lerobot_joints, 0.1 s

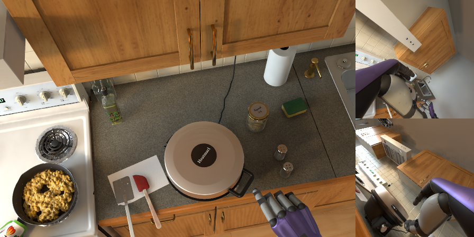R joints 12 28 50 59 107 -81 -107, 700 -841 181, 85 25 -47, 36 37 85, 40, tips 27 35 218, 27 128 219, 11 76 129, -17 70 116, -38 69 104. L joints 38 25 -17 131 72 -66 82, 582 14 671, -24 -96 -17, -97 23 4, 168, tips 26 18 216, 37 -182 218, 7 -183 219, -22 -184 213, -49 -181 180. Torso joints 744. Camera 359 -567 1533, 48 -2 -88, -16 -98 -7
{"right_j1.pos": 11.9, "right_j2.pos": 27.9, "right_j3.pos": 50.3, "right_j4.pos": 58.7, "right_j5.pos": 107.1, "right_j6.pos": -81.3, "right_j7.pos": -107.2, "right_grip.pos": 24, "right_thumb_x.pos": 26.7, "right_thumb_y.pos": 35.2, "right_thumb_z.pos": 218.1, "right_index_x.pos": 26.7, "right_index_y.pos": 127.6, "right_index_z.pos": 219.4, "right_middle_x.pos": 10.8, "right_middle_y.pos": 75.9, "right_middle_z.pos": 129.5, "right_ring_x.pos": -17.1, "right_ring_y.pos": 70.4, "right_ring_z.pos": 115.7, "right_little_x.pos": -37.5, "right_little_y.pos": 68.6, "right_little_z.pos": 104.4, "left_j1.pos": 37.7, "left_j2.pos": 25.0, "left_j3.pos": -17.1, "left_j4.pos": 131.2, "left_j5.pos": 71.6, "left_j6.pos": -65.7, "left_j7.pos": 82.1, "left_grip.pos": 100, "left_thumb_x.pos": 26.2, "left_thumb_y.pos": 18.5, "left_thumb_z.pos": 216.2, "left_index_x.pos": 36.9, "left_index_y.pos": -182.3, "left_index_z.pos": 218.3, "left_middle_x.pos": 7.0, "left_middle_y.pos": -182.9, "left_middle_z.pos": 219.3, "left_ring_x.pos": -21.9, "left_ring_y.pos": -184.0, "left_ring_z.pos": 212.7, "left_little_x.pos": -49.1, "left_little_y.pos": -180.7, "left_little_z.pos": 180.0, "t1.pos": 743.6}

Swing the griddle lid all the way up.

{"right_j1.pos": 11.5, "right_j2.pos": 27.6, "right_j3.pos": 49.9, "right_j4.pos": 59.7, "right_j5.pos": 106.2, "right_j6.pos": -80.3, "right_j7.pos": -106.5, "right_grip.pos": 23, "right_thumb_x.pos": 26.8, "right_thumb_y.pos": 39.8, "right_thumb_z.pos": 218.1, "right_index_x.pos": 26.6, "right_index_y.pos": 126.2, "right_index_z.pos": 219.4, "right_middle_x.pos": 10.7, "right_middle_y.pos": 76.1, "right_middle_z.pos": 129.3, "right_ring_x.pos": -17.2, "right_ring_y.pos": 70.5, "right_ring_z.pos": 115.6, "right_little_x.pos": -37.1, "right_little_y.pos": 68.7, "right_little_z.pos": 104.4, "left_j1.pos": 37.7, "left_j2.pos": 24.9, "left_j3.pos": -17.2, "left_j4.pos": 131.1, "left_j5.pos": 71.5, "left_j6.pos": -65.7, "left_j7.pos": 82.1, "left_grip.pos": 100, "left_thumb_x.pos": 26.2, "left_thumb_y.pos": 18.5, "left_thumb_z.pos": 216.2, "left_index_x.pos": 36.9, "left_index_y.pos": -182.3, "left_index_z.pos": 218.3, "left_middle_x.pos": 7.0, "left_middle_y.pos": -182.9, "left_middle_z.pos": 219.3, "left_ring_x.pos": -21.9, "left_ring_y.pos": -184.0, "left_ring_z.pos": 212.7, "left_little_x.pos": -49.1, "left_little_y.pos": -180.7, "left_little_z.pos": 180.0, "t1.pos": 743.5}
